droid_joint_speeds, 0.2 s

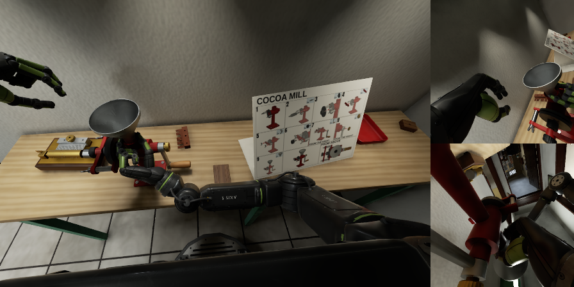R joints 38 7 -88 100 -89 -39 9, 392 199 223, 83 21 52, -26 97 1, 14, tips 15 28 124, 16 68 125, 6 45 63, -10 43 56, -22 42 51. L joints 18 66 19 111 105 -73 -21, 432 332 341, 32 -33 -89, -64 62 -46, 20, tips 15 -29 124, 24 -64 126, 6 -64 125, -10 -40 66, -21 -39 60. Torso joints 427. Base. Head -5 54. Camera 94 -4 586, 58 -5 -81, -9 -100 0

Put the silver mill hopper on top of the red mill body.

[-0.03, 0.00, 0.01, 0.01, 0.05, 0.01, -0.01, 1.00, 0.000, 0.000, 0.000, 0.000, 0.000, 0.000, 0.000, 0.000, 0.000, 0.000, 0.000, 0.000, 0.000, 0.000, 0.000, 0.00, 0.00, 0.00, 0.00, 0.00, 0.00, 0.00, 0.79, 0.000, 0.000, 0.000, 0.000, 0.000, 0.000, 0.000, 0.000, 0.000, 0.000, 0.000, 0.000, 0.000, 0.000, 0.000, 0.000, 0.000, 0.000, 0.00, 0.00, 0.00]
